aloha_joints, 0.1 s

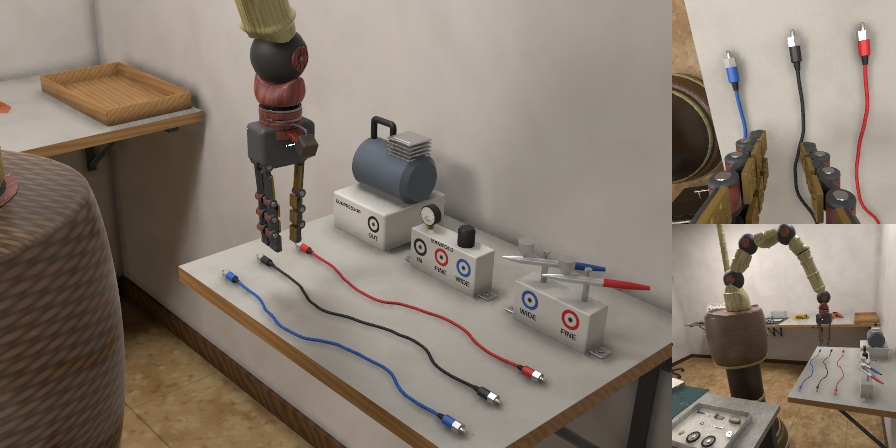R joints 15 33 40 85 -1 22 -70, 557 -144 102, -1 -1 -100, 83 -56 -1, 30. Torso joints 404. Base. Camera -552 -686 686, 84 34 -42, 38 -92 0
[0.264, 0.578, 0.690, 1.484, -0.018, 0.393, -1.218, 0.22, 0.404, 0.000, 0.000, 0.000]

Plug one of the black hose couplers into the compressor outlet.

[0.196, 0.663, 0.671, 1.401, -0.005, 0.404, -1.249, 0.22, 0.404, 0.000, 0.000, 0.000]
